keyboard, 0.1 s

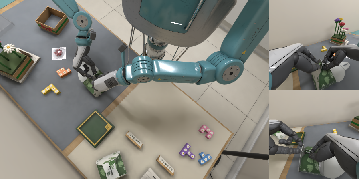R -128 627 264, 55 67 -51, -80 24 -55, 0, tips 16 37 124, 18 50 125, 6 45 63. L -100 585 237, -40 81 44, 74 0 67, 0, tips 15 -36 124, 16 -58 126, 6 -44 74. Base. Camera 705, 8 94 32, 100 -9 0

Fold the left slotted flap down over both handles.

L> a4 f2 w5 k1 l1 x1
